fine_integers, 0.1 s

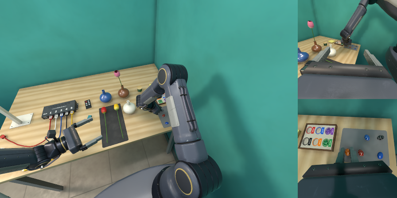R 517 -325 25, 6 -65 -76, -100 -10 0, 17. L 415 93 220, 25 -96 -9, -97 -25 0, 110. Camera 45 -30 775, 60 -25 -76, -39 -92 0
51684,-32507,2543,19033,-17295,7091,1685,41481,9261,22006,14718,-11403,13409,11000

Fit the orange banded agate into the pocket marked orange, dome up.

54031,-33096,5085,18595,-17647,6922,1327,41449,9287,22022,14713,-11412,13420,11000
